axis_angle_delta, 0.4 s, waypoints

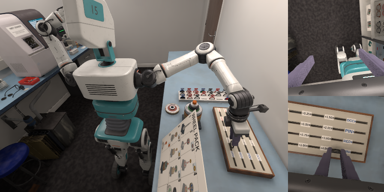R -138 -667 93, 0 -19 -98, -100 1 0, 25. L 335 163 433, 0 0 -100, 0 -100 0, 128. Base. Camera -566 -377 700, 75 22 -62, 20 -97 -11

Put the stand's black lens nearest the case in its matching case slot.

right position: 0.0 0.1 -0.9; gripper: 0.0
left position: 0.0 0.0 0.0
base: 0.0 0.0 0.0
